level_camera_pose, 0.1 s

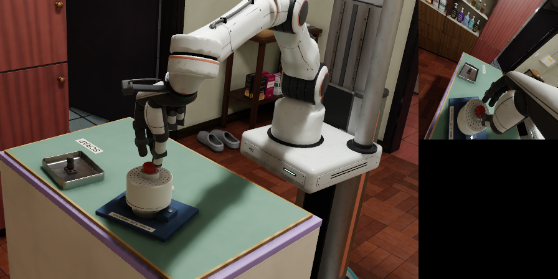R -80 510 1025, -2 100 5, -39 -5 92, 28, tips 17 42 176, 34 90 178, 7 92 178, -15 61 79, -32 59 73. Base. Camera 671, 3 42 91, 100 -8 0
R480628506498600505461495592028t500500500i500500500m500500500r500500500l500500500 B500500500

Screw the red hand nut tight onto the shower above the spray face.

R484620511498600504449495586052t503486501i500515500m501514500r500497507l501497506
